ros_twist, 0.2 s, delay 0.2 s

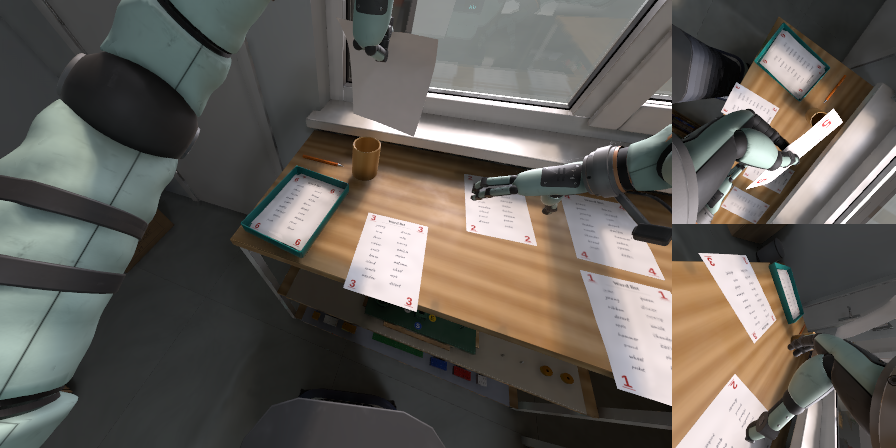R 543 -272 129, 36 -10 -93, 26 96 0, 81, tips 13 -20 99, 18 98 99, 3 98 100. L 634 -19 349, 80 -34 -49, 44 -22 87, 0, tips 13 -31 106, 14 -43 106, 5 -37 58. Base. Head 6 36. Camera 237 7 449, 59 9 -80, 10 -99 -3

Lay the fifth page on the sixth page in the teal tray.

right_twist: {linear: {x: 0.000, y: 0.000, z: 0.000}, angular: {x: 0.00, y: 0.00, z: 0.00}}
right_gripper: {position: 0.081}
right_thumb: {thumb_x: 0.000, thumb_y: 0.000, thumb_z: 0.000}
right_index: {index_x: 0.000, index_y: 0.000, index_z: 0.000}
right_middle: {middle_x: 0.000, middle_y: 0.000, middle_z: 0.000}
left_twist: {linear: {x: -0.016, y: 0.211, z: -0.031}, angular: {x: 0.00, y: 0.00, z: 0.00}}
left_gripper: {position: 0.000}
left_thumb: {thumb_x: 0.000, thumb_y: 0.000, thumb_z: 0.000}
left_index: {index_x: 0.000, index_y: 0.000, index_z: 0.000}
left_middle: {middle_x: 0.000, middle_y: 0.000, middle_z: 0.000}
cmd_vel: {linear: {x: 0.000, y: 0.000}, angular: {z: 0.00}}
head: {pan: 0.00, tilt: 0.00}
